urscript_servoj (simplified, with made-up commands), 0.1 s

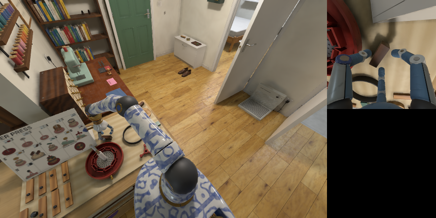R joints -4 74 34 59 -33 59 68, 608 217 54, -8 6 -99, 83 -54 -10, 54, tips 0 -35 147, 30 17 146, -30 18 147. Torso joints 591. Base. Camera 5 108 853, 55 -36 -75, -55 -83 0
servoj([-0.0636, 1.2868, 0.5897, 1.0368, -0.5720, 1.0251, 1.1877])
rq_move(159)
set_thumb([0.000, -0.035, 0.147])
set_index([0.030, 0.017, 0.146])
set_middle([-0.030, 0.018, 0.147])
set_torso([0.591])
set_base([0.000, 0.000, 0.0000])

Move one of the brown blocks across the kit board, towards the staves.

servoj([-0.0692, 1.3088, 0.5818, 1.0242, -0.5737, 1.0118, 1.1845])
rq_move(158)
set_thumb([0.000, -0.035, 0.146])
set_index([0.030, 0.018, 0.147])
set_middle([-0.031, 0.017, 0.147])
